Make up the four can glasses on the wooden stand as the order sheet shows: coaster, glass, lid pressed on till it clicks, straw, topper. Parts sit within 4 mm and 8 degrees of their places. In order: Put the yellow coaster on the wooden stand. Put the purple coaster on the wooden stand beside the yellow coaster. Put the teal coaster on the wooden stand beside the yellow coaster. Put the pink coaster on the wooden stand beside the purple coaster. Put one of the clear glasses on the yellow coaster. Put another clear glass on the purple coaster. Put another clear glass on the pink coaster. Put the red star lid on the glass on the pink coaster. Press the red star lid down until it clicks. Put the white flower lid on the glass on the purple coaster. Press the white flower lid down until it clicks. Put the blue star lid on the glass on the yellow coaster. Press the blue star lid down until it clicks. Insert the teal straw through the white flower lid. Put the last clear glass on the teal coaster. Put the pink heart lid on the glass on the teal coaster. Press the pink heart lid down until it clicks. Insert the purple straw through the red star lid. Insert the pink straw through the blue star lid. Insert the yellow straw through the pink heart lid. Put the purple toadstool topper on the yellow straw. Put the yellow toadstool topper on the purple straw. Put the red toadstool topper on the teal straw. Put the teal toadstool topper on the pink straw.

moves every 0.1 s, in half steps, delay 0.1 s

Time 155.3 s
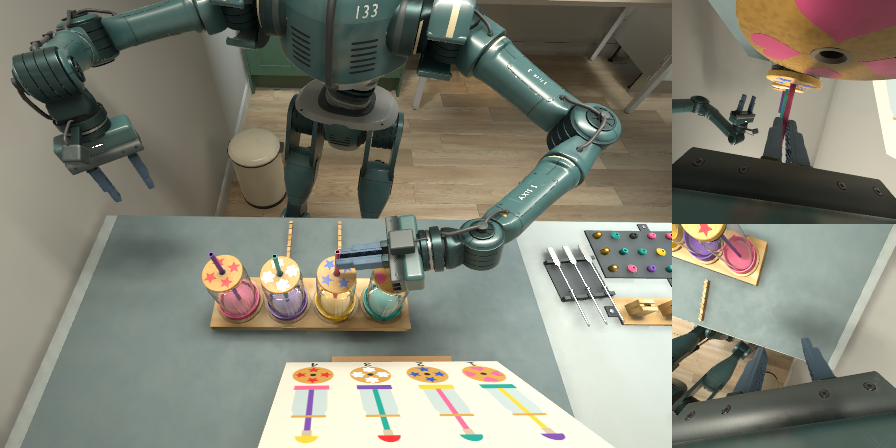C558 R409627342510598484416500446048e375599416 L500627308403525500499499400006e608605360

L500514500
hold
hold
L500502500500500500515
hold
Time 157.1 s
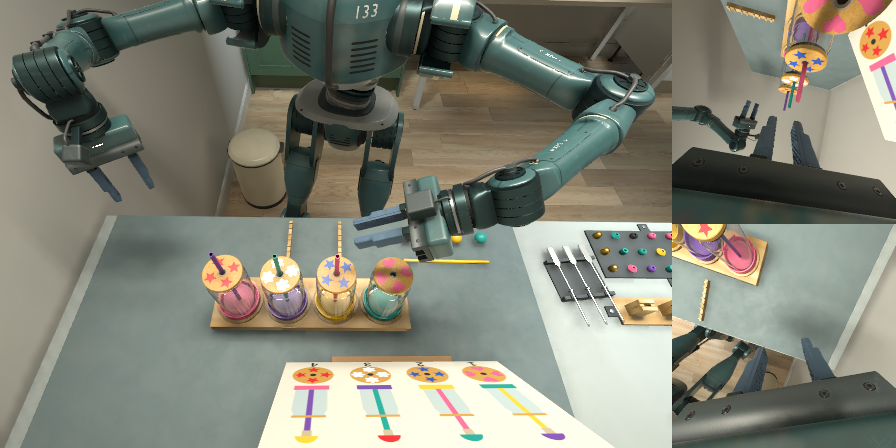C558 R409627343510598484416500446048e375599416 L510614313414551500499499400021e614588364

L545550527501500462500
L545550527501500462500
L545550527499502462500
L547548527499502462500
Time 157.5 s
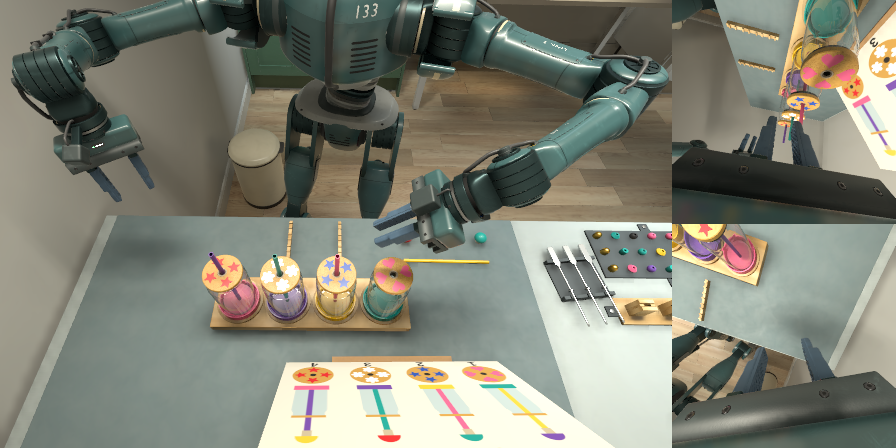C558 R409627343510598484416500446048e375599416 L518623318429570500499499400021e616586366

L547548527501500462500
L547548527501500462500
L547546527501500462500
L549546527501500462500
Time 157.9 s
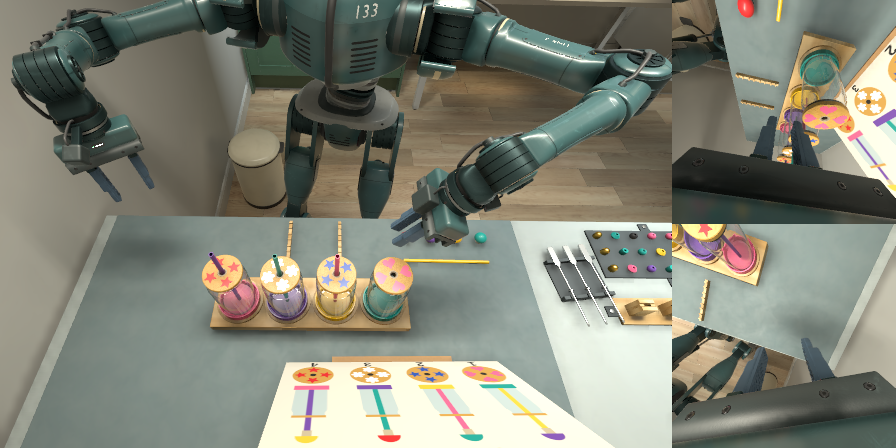C558 R409627343510598484416500446048e375599416 L528633324451587500499499400021e617584368

L549546527499500462503
L547552527499502462500
L547560527501502464500e494496492
L545576523501500466500e492502488
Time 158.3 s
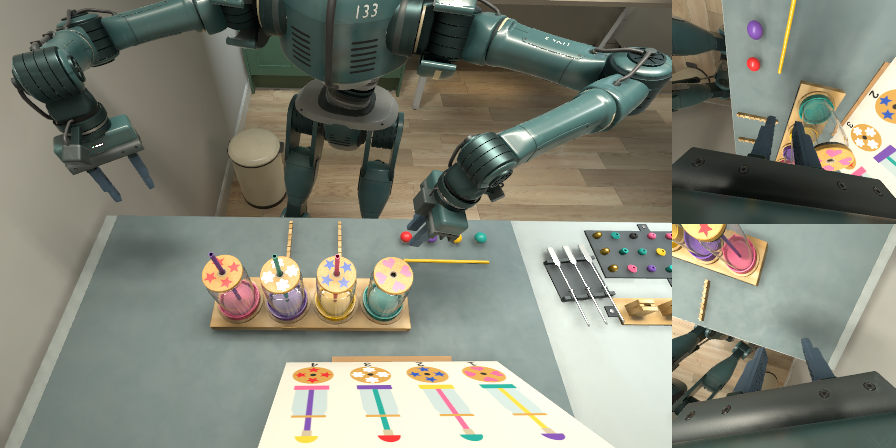C558 R409627343510598484416500446048e375599416 L539644329476597499499498400024e617584367

L539592519499500470500e485512482
L526602515501500478500e483524478
L514598510502500488500e485526480
L508578506500500494500
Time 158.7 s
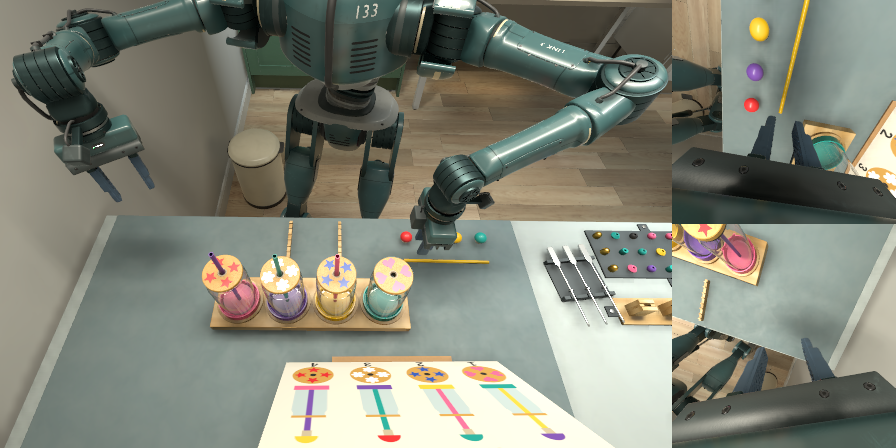C558 R409628343510598484416500446048e375599416 L547662333497600499498499400024e614587364

L504554502
L500526500
L500508500
hold
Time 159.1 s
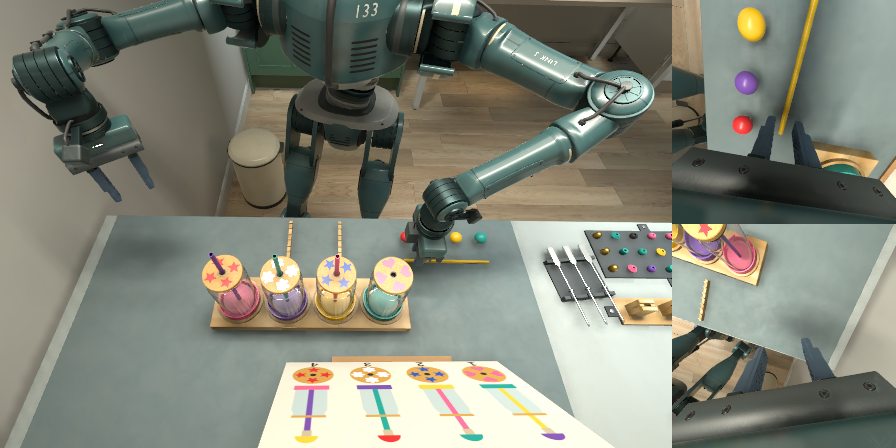C558 R409627342510598484416500446048e375599416 L548675334500600499498499400024e612590361

hold
L498514500500500500497
L498526500500500500493
L500528500
L500520500
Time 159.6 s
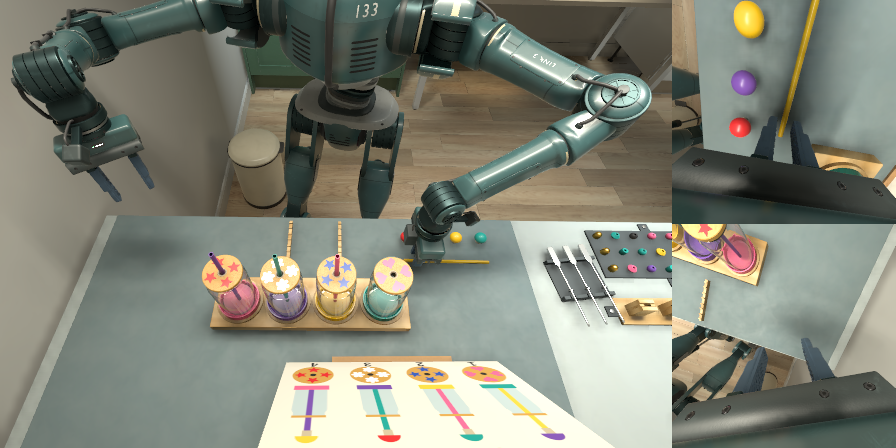C558 R409627343510598484416500446048e375599416 L547678334500600499498499400017e611592361

L500512500
hold
hold
L500500500500500500483
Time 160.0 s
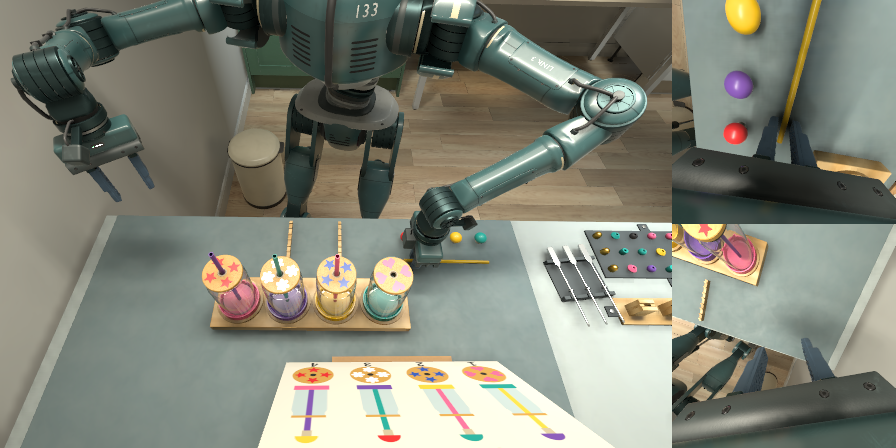C558 R409627343510598484416500446048e375599416 L547681334500600499498499400017e610593360

hold
hold
hold
hold
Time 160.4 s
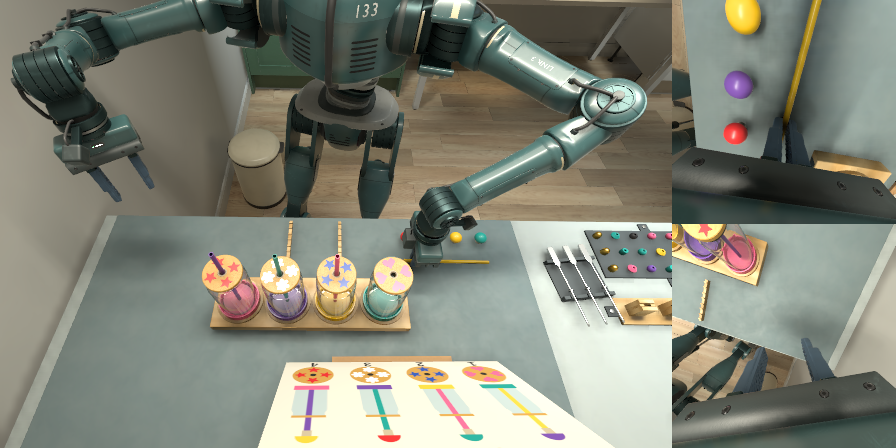C558 R409627343510598484416500446048e375599416 L547681334500600499498499400006e610593360

hold
L500474500500500502500
L498448498500500506500
L490428490502502516500
L483420482505504528500
